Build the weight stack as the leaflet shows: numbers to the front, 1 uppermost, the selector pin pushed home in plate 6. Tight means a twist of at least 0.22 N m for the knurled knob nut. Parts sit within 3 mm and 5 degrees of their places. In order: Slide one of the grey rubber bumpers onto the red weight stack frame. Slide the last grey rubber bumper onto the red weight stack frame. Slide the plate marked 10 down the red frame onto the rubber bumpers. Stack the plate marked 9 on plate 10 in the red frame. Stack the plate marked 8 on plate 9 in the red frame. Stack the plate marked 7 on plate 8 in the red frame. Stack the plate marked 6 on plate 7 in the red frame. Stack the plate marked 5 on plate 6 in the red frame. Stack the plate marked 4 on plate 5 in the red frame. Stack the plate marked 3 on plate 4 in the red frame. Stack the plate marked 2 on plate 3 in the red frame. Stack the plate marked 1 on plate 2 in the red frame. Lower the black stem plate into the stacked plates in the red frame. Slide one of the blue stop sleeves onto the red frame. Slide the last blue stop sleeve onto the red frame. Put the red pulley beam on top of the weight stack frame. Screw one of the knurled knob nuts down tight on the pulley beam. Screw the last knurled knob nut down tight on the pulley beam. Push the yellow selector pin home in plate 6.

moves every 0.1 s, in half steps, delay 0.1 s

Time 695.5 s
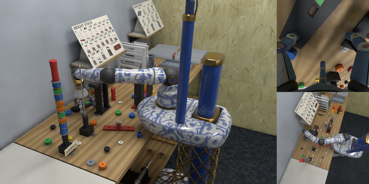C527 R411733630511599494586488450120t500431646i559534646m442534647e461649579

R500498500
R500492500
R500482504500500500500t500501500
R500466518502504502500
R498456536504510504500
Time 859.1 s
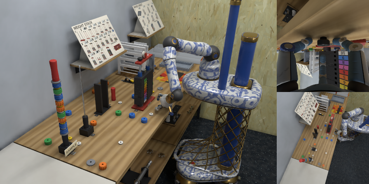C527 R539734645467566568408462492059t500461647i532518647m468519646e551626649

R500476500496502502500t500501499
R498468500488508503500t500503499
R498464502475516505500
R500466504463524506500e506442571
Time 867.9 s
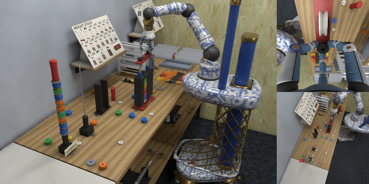C527 R517649674500600500444500583027t500479646i519511646m482510647e585589718

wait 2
R500500500t500506498i492496497m509495496
R500498502t500500501i499500500m501500500
R506498515t500499500i501500500m499500500e509502513
R507500527t500499500i501501500m499501500
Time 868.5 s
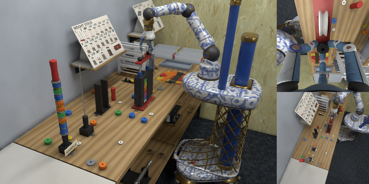C527 R517649675500600500444500583029t500477647i520511647m481511647e585589718

R484500520t500499499i500501500m498501500
R458500501i499501499
R468500466
R500502446t500510497m499501500e486496478
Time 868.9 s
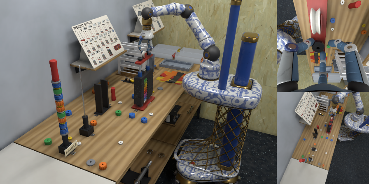C527 R513649676501600500443501582038t500468648i522512646m479512647e583591719

R546500467t500507498e524484499
R564500501t500501499m504494498e552480520
R540500539t500499500m505488498e545492531
R495500560m503492498
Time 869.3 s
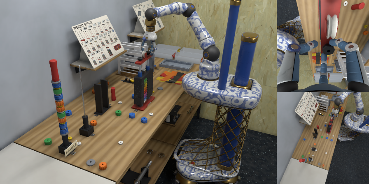C527 R521649672500600500443499582039t500476646i529513648m478516647e586588718

R457502539i490499498m500497499
R442500500i487498497m499499500
R461500455t500506499i494500499
R495504441t500512497i498502500e483498476
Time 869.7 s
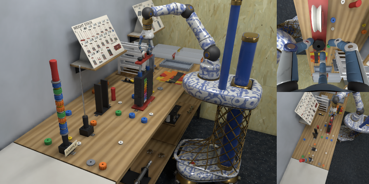C527 R515649677501600500443501582040t500465648i523511646m479512646e584590719

R544500469t500507498e524484501
R564500501t500501500i501501501m504493499e552480522
R538502536m505489499e545490531
R495500560m503493499e517508528
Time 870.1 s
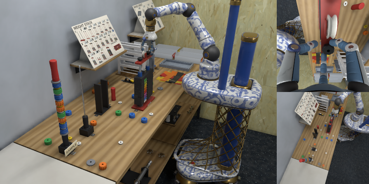C527 R521649672499600500443499582038t500477646i528513648m478515647e586588718

R457502541t500499500i491499498m500498500e475520505
R444502500i488499497e448522482
R461502455t500506498i495501499e457510469
R495504441t500512497i499502500e485494472
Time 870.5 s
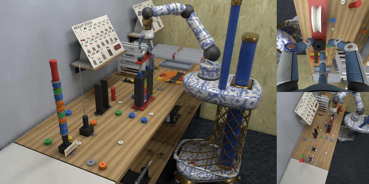C527 R515649677501600499443501582040t500465648i523511646m479512647e583591720

R544500469t500507498e527480497
R566500501t500501500m504493499e554478520
R540500537m505488497e545492531
R495500560m503493498
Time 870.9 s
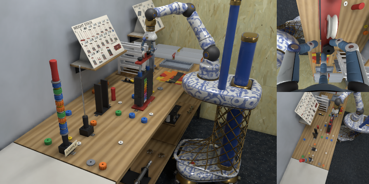C527 R521649672499600500443499582039t500477646i529513647m477515648e586588718

R457502541t500499500i490499498m500498499
R441500501i487499498m499500501
R461500455i495501499
R495504441t500513497i499502500e483498476
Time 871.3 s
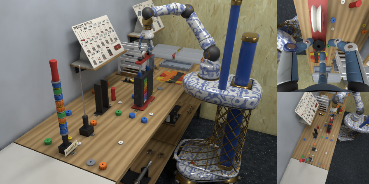C527 R514649676501600500443501582039t500467648i522510646m479512647e584591719

R544500469e524484501
R566500501t500501500m504493498e554478522
R540502537m506488497e547490531
R495500560m503492498e515508528
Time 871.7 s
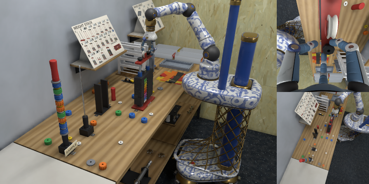C527 R521649672499600500443499582039t500477646i529513647m477515647e586588718

R455502543i491499499m500498500e475520507
R441502501i487500498e448522482
R461500455i494501499e457510469
R495504441t500512497i498502500e483496472
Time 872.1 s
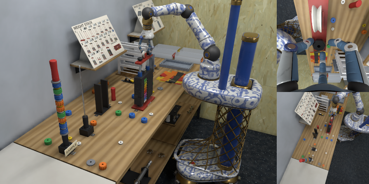C527 R514649676501600500443501582038t500468648i522510646m479512646e583591720

R544500469t500507498e527482497
R566500501t500501500m504493499e554478520
R538502538m506488498e547490531
R495500562i497499499m503493498e517506528
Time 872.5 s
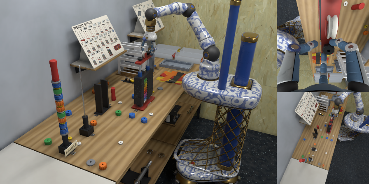C527 R520649672500600500443500582038t500477646i525513647m476517648e586588718

R457502541t500499500i490499498m500498500e475518507
R442500500i488499497e448522482
R461502455i494501499e455510469
R491504441t500512497i499502500e479498470
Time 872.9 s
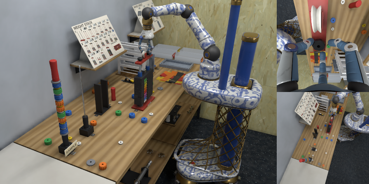C527 R514649676501600500443501582038t500468648i522510646m479512647e583591720

R513498457
Rt500501499m505493498
Rt500499500m507488497
Rm509484497
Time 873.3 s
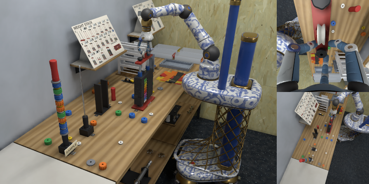C527 R514649670501600501443500583041t500477645i521512646m473527649e581590716

R509500493m511481496
R534502502m512479495
R557502516m512476494
R540500541m511475494e545492533
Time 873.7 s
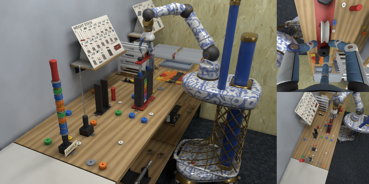C527 R518650671500600501443500582038t500476646i521512646m477523648e583589717

R496498558m507482495e515510530
R457502541i489498498m497501501e473520507
R442500500i488499498m494508504e448522482
R461500455i495500499m494510504e455510469
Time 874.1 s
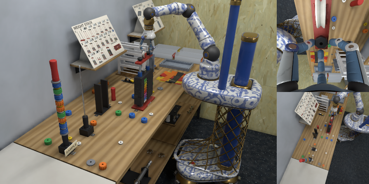C527 R517649678501600499443501582035t500467648i523511646m484504644e587590721

R495504441t500512497i499501500m496506502e485494472
R544500467t500508498m500501500e525480497
R566500499t500501500m504494499e554478520
R538502538i501501500m506489498e547492531
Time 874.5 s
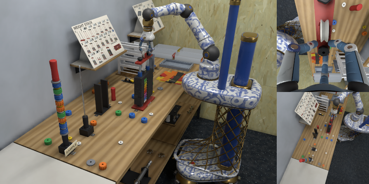C527 R518649671500600501443500582037t500477645i521512646m475521648e583589717

R495500562m503493498e517508528
R457502541i489502498m500497499e475518507
R442500500t500499500i486502498m499499500e448522482
R461500455i495500499e455510469
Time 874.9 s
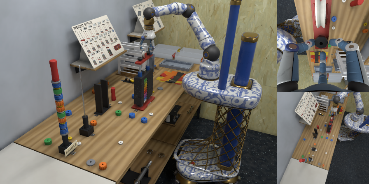C527 R517649678501600499443501582040t500467648i523513646m479512646e586590721

R495504441t500512497i499500500e485494472
R544500469i502500500e527480497
R566500501t500501500m504493499e554478520
R538502538m505488498e547492531
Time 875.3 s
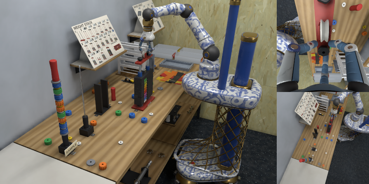C527 R518650671500600501443500582038t500477646i521513646m475521648e583589717

R495500560i497499500m503493499e517508528
R457502541i490499499m500498500e475520507
R442500500i488499498e448522482
R461500455i494500499e457510469
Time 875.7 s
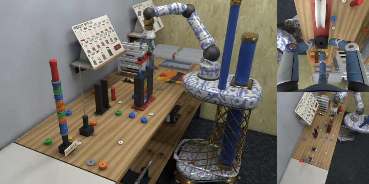C527 R517649678501600499443501582040t500467648i524511646m479512647e586590721

R495504441t500512497i498502500e483494472
R544500469t500507498i500502500e527480497
R566500501t500501500m504493499e554478520
R538502538i501500500m506488498e547490531
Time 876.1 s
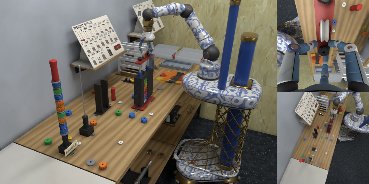C527 R518650671500600501443500582037t500477646i521512646m475521648e583590717

R495500562m503493498e517508528
R457502541t500499500i491499499m500498500e475520507
R442500500i488500498e448522482
R461500455i494501499e455508469
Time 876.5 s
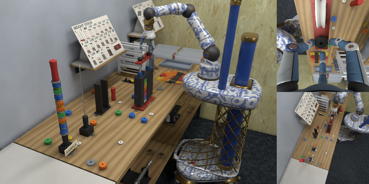C527 R517649678501600499443501582040t500467648i524511647m479511647e586590721

R495504441t500512497i498502500e485494472
R544500469t500507498e527482495
R564500501t500501499m504493498e554478520
R538502538t500499500m506488497e545490531
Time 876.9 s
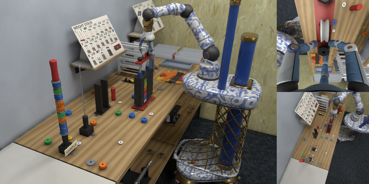C527 R518650671500600501443500582037t500477645i521512646m475521649e583590717

R495500560i497499499m503493498e517508528
R457502541t500499501i491499498m500498500e475520507
R442500500i488499498e448522482
R461500457t500506499i494501499m499501501e457510469
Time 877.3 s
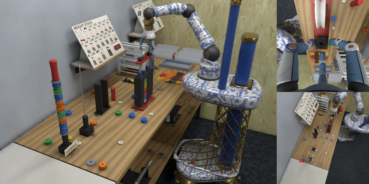C527 R517649678501600499443501582040t500467648i524511646m479511646e586590721

R494504443t500512497i498502500e485494472
R544500469t500507498e527480497
R566500499t500501499i501501500m504494498e554478520
R540502537t500499500m504486498e547490531
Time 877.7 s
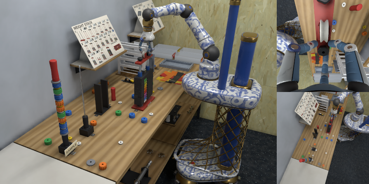C527 R516650671500600501444500583038t500477646i521512646m476524648e583590717

R495500560e517508528
R457502541i490499499m501498500e475520507
R441500501i487500498m499501500e448522482
R461500457i495500499e457508469
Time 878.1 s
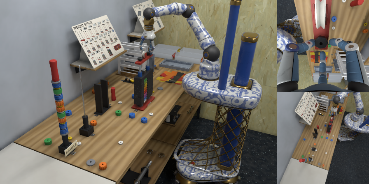C527 R517649678501600500443501582039t500468648i524512647m479511647e586590721

R487504436t500511497i499501499e479496470
R509500457t500507498i501502500
R511498477t500501500m505493499
Rm507486498
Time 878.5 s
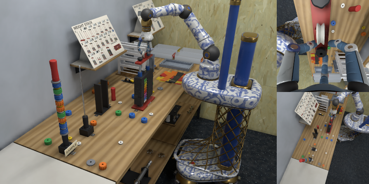C527 R514650670501600501444500583041t500477645i521512646m473526648e580591716

Rm509482497
R509502493m511480496
R534502502m512478495
R557502514m512475494
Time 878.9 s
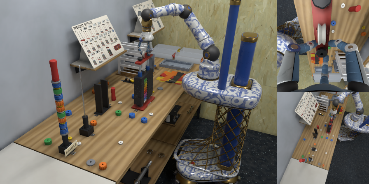C527 R515650671500600501443499582042t500476646i522512646m475527648e581590716

R542500539m508473494e544494535
R500498556m507480495
R457500541i489498498m498501501
R441500501i486500498m494509504
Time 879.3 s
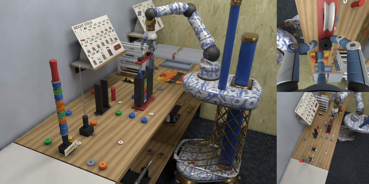C527 R519650678500600500443500582032t500475646i529512647m485501642e588589721

R463500456i494500499m494511504
R493502439t500511497i499501500m496507502e483498476
R540502466t500507498e522486500
R564502501t500501500e552480522
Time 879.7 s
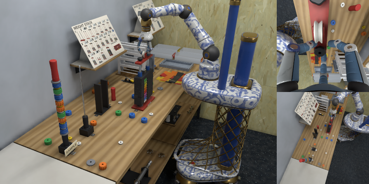C527 R514650671501600501443500582039t500476646i521512646m474523648e581591717

R540502539m505488498e547490531
R495498560m503493499e517508528
R457500541t500499500i490499498m501498500e475520507
R441500505i485508499m499499500
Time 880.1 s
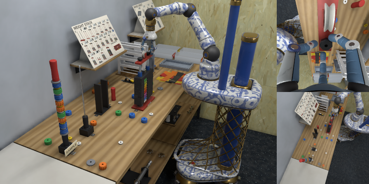C527 R519650678500600500443500582038t500475646i531508647m479512646e588589721

R462500460i493503499
R493504439t500512497i498502500
R540502466i501500500m499501500e525482497
R564500501t500501500m504493499e552480522
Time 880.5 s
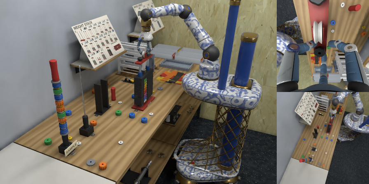C527 R514650671501600501444500583039t500476646i520513646m474523648e581591717

R540500539m505488499e547492533
R497500560m502493499e517508528
R457502541i491499498m500498500e475520507
R441500505i485509499e450522482
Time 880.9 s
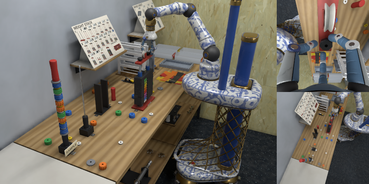C527 R519650677500600500443500582039t500475646i531507647m478513647e588589721

R462500460e457508469
R495502439t500511497i498501500e483494472
R540502466t500507498i501500500m499501500e525480497
R564500503t500501500m504493499e554478520
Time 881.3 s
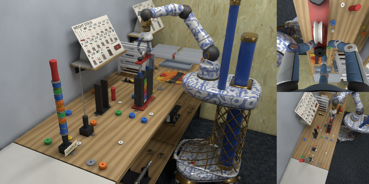C527 R514650671501600501443500582040t500475646i520512646m474524648e581591717

R540500539m505489498e547490531
R495500560i498500500m502494499e517508528
R457502541t500499500i490499499m500498500e475520507
R441500505i485507499m499499500e450522482
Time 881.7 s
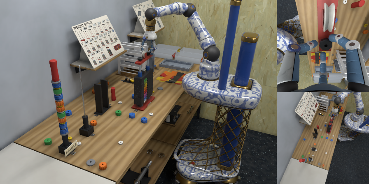C527 R519650678500600500443500582039t500475647i530509647m478513647e588589721

R462500458i493502499e457508469
R495502439t500512497i499501500e485494472
R542500468e525480497
R564500503t500501500e554478520
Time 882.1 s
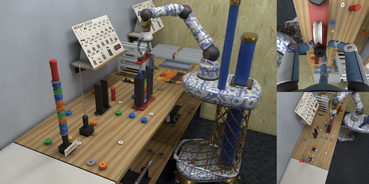C527 R514650671501600501443500582040t500475646i521512646m474524648e581591717

R540500539m505489499e547490531
R497500560i498500499m502494499e517508528
R457502541i491499498m500498500e475520507
R441502505i485508498e448522482
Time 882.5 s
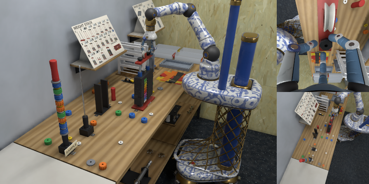C527 R519650678500600500443500582039t500475647i531508647m478513647e588589721

R462500458i493503498e457508469
R495502439t500512497i498502500e485494472
R540500468i501500501e525480495
R564500503t500501500m504493499e554478520
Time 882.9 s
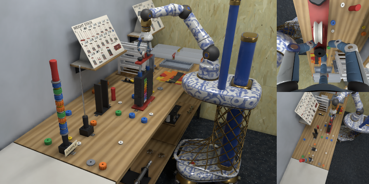C527 R514650671501600501443500582040t500476646i521513646m474524648e581591717

R540500539t500499500m505489498e547490531
R497500560m503494498e517508528
R457502541t500499500i490499498m500498500e475520507
R441500505i485508498m499499500e450522482
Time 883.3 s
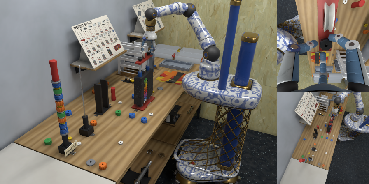C527 R519650678500600500443500582039t500475646i531508648m478513646e588589721

R462500460i493503499e457508469
R489502438t500512497i499502500e479496470
R509500457
R511500477t500501500
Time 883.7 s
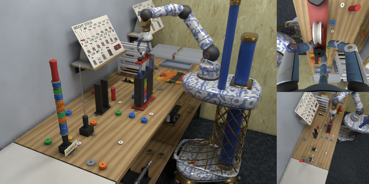C527 R513650672501600501444500583039t500474646i520513646m473519648e580591717

Ri501500500m507487498
Rm508483497
R509500493m510481497
R534502502m511479496
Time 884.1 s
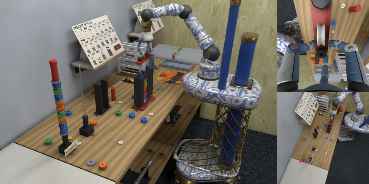C527 R514650670500600501443499582043t500476646i522513646m472526648e580591716

R557502516m512477495
R542500541m509474495e544494535
R500498556m507483495e517510532
R457500541i489498498m498502501e475520507
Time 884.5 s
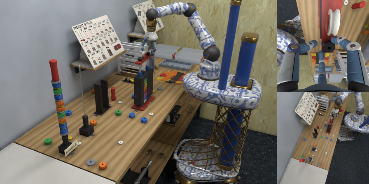C527 R521650674499600500443500582036t500475646i534510648m483504644e588588720

R441500503i486502498m494509503e450520482
R463500456i495500499m494510503e457510469
R493504439t500512497i499501500m496506502
R534500470i501500500
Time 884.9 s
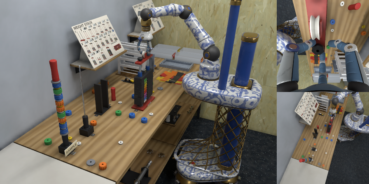C527 R513650673501600500443500582038t500473647i521512646m475515647e581592718

R552500504t500501499
R526502519t500499500m505489499
R492498519500492500500m503492498
R482500514500454498500m501498499e478526520
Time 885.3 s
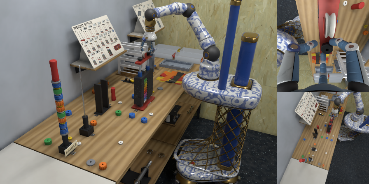C527 R519650673500600500443500582038t500476646i526512647m477515647e586589719

R491500507500420498500i497501500e475536529
R498498502500438500500i499500500m500501500
R500500500500474500500t500499500
hold
